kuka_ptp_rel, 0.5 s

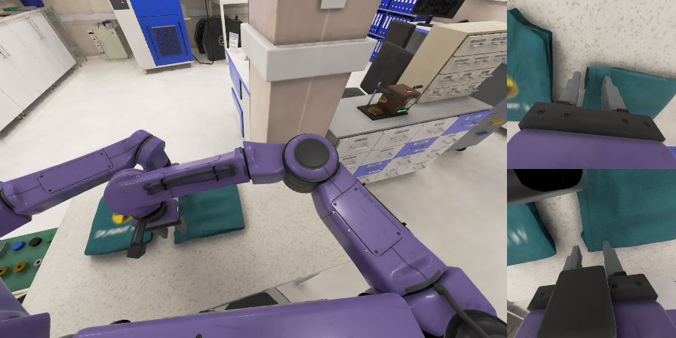R joints 104 -19 83 78 -44 -100 118, 324 205 55, 0 -2 -100, 14 -99 2, 42. L joints 98 61 82 116 61 104 29, 456 226 44, 1 -3 -100, 14 -99 3, 40. Torso joints 628. Base. Head -5 50. Camera 127 -6 540, 64 -6 -77, -9 -100 0

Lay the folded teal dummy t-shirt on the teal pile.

R: PTP_REL {A1 -2.49, A2 -2.48, A3 -2.65, A4 -2.45, A5 -1.72, A6 0.13, A7 -0.45}
L: PTP_REL {A1 -2.67, A2 1.33, A3 -0.07, A4 0.47, A5 0.62, A6 -4.42, A7 1.12}
